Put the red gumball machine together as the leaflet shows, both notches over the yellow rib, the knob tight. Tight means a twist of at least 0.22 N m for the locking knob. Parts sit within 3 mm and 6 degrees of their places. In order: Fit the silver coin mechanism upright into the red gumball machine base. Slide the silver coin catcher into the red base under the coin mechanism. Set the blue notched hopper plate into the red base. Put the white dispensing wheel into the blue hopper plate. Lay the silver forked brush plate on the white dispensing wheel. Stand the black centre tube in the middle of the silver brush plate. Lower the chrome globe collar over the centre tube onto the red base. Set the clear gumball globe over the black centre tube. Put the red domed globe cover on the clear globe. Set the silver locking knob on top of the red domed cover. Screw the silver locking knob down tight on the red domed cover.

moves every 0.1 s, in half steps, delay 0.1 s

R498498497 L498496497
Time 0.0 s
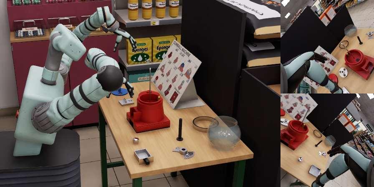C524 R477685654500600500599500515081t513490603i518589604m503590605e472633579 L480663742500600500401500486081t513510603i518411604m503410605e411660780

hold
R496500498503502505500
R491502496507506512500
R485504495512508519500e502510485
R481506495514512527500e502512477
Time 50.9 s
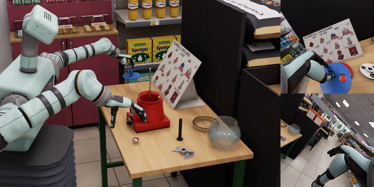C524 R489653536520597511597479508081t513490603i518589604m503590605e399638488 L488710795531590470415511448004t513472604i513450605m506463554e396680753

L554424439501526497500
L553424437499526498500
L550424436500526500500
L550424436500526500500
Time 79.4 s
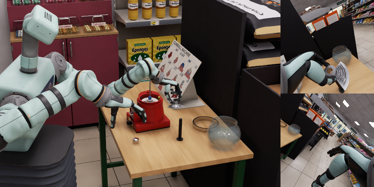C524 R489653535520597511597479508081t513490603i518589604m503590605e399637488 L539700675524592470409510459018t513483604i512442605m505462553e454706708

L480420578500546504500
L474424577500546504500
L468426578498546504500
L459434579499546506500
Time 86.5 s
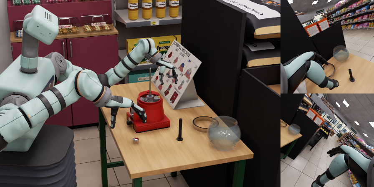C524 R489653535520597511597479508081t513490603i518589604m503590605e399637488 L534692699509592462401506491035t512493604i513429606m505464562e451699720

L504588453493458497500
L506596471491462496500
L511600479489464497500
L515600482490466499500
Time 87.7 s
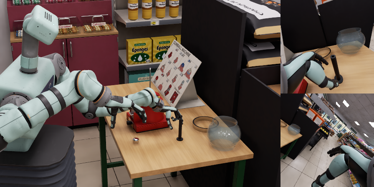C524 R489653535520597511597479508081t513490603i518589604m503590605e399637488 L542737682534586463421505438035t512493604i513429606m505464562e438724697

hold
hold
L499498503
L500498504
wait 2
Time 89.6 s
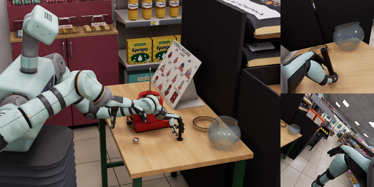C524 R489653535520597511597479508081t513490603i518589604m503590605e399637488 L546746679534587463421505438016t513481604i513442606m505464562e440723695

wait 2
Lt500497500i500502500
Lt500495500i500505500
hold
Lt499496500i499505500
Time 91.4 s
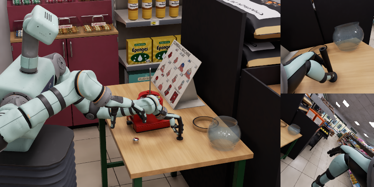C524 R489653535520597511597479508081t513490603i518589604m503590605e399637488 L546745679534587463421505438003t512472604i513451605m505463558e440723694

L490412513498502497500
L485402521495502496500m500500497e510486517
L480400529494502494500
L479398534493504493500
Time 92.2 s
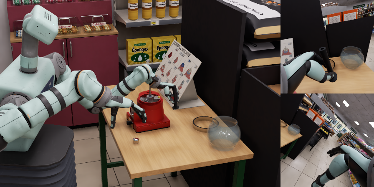C524 R489653535520597511597479508081t513490603i518589604m503590605e399637488 L540706690539581456419507441003t512472604i513451605m506463554e445718701

L475408555496506500500
L473412559498506501500
L466416559500504504500
L453420557503502505500
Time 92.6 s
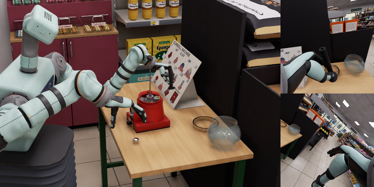C524 R489653535520597511597479508081t513490603i518589604m503590605e399637488 L534686701538579452417506444003t513472604i513451605m506462553e450710708

L444424553506500506500
L434428550509498506500
L430436546511496507500e476450576
L434452541510496505500e455450587
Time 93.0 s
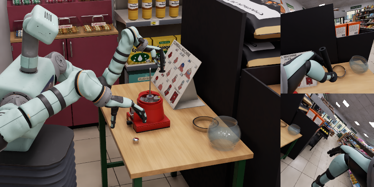C524 R489653535520597511597479508081t513490603i518589604m503590605e399637488 L523670713535582455417505444003t513472604i513451605m506462553e451700719

L443470533508498505500e449460574
L465498519505498504500e465488535
L485520507e485516502
L496518500e496518493
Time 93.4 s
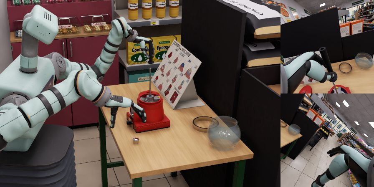C524 R489652536520597511597479508081t513490603i518589604m503590605e399637488 L511664720533586462418506443003t513472604i513451605m506462553e442693734

Le501506497
hold
hold
hold
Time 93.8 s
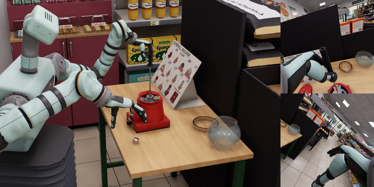C524 R489653535520597511597479508081t513490603i518589604m503590605e399637488 L511667720533586462418506443003t513472604i513451605m506462553e441695733

hold
hold
L499498498
hold
hold
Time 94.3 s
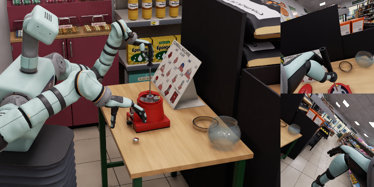C524 R489653535520597511597479508081t513490603i518589604m503590605e399637488 L511667720533586462418506443003t513472604i513451605m506462553e441695733

hold
L496498500499502503500
L498504501
L498508501499500503500
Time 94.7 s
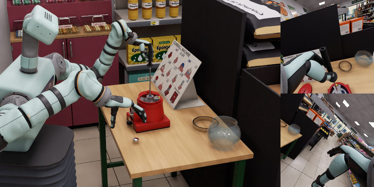C524 R489653535520597511597479508081t513490603i518589604m503590605e399637488 L511668720531587461418505443003t513472604i513451605m506462553e441695733

L498508501498500504500
L498508501
L498508501
L498506501
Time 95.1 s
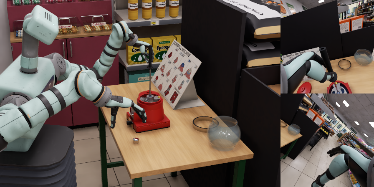C524 R489653536520597511597479508081t513490603i518589604m503590605e399637488 L511670721530587460418502443003t513472604i513451605m506462553e440696733

L497506499
L497508499
L497508499e503512489
L497506499e504512488
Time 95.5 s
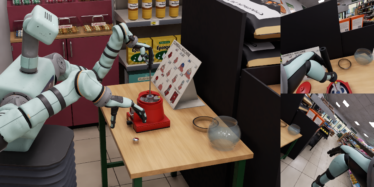C524 R489653535520597511597479508081t513490603i518589604m503590605e399637488 L511673721530587460418502443003t513472604i513451605m506462553e440698732

L498506501e501510490
L498508501e499510491
L498498501
hold
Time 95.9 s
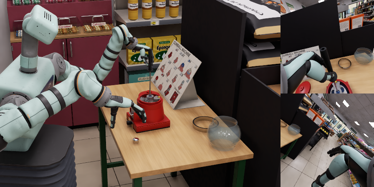C524 R489653535520597511597479508081t513490603i518589604m503590605e399637488 L511674721530587460418502443003t513472604i514451605m506462553e440700730

L497492499t502488497m500500499
hold
hold
hold
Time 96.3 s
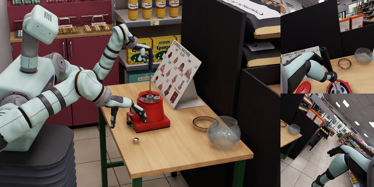C524 R489653535520597511597479508081t513490603i518589604m503590605e399637488 L511673721530587460418502443003t513472605i513451605m506462553e440699731

hold
L498498501498500501500
hold
L498500501499500503500
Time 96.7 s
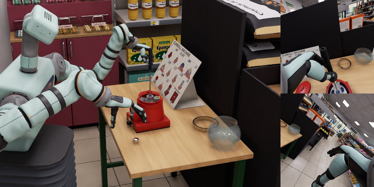C524 R489653535520597511597479508081t513490603i518589604m503590605e399637488 L511674721529587460418502443003t513472605i513451605m506462552e440699731

L498502501
L498504501
L498506501
L497506499
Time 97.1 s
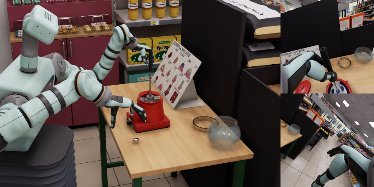C524 R489653535520597511597479508081t513490603i518589604m503590605e399637488 L511675721528587460418501443003t513472605i513451605m506462552e440699731

L497506499
L497506499
L497506499
hold
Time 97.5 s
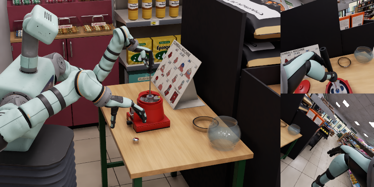C524 R489653535520597511597479508081t513490603i518589604m503590605e399637488 L511677721528587460418501443003t513472605i513451605m506462552e439701730

L498500501
L498498501
hold
hold
L497510499
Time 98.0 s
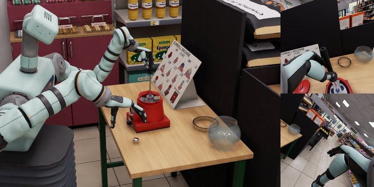C524 R489653535520597511597479508081t513490603i518589604m503590605e399637488 L511678721528587460418501443003t513472605i513451605m506462552e439702730

L497530499e497532476
L497552499e490550461
L497568499e482558455
L497576499
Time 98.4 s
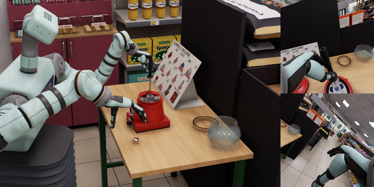C524 R489653535520597511597479508081t513490603i518589604m503590605e399637488 L511684721528587460418501443003t513472605i513451605m506462552e437708725

L497578499502500499500
L498568501
L498554501
L497538499
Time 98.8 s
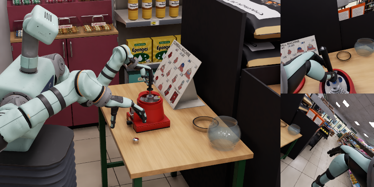C524 R489653535520597511597479508081t513490603i518589604m503590605e399637488 L511700721529587460418501443003t513472605i513451605m506462552e431719717

L497528499e488516481
L498516501
hold
hold
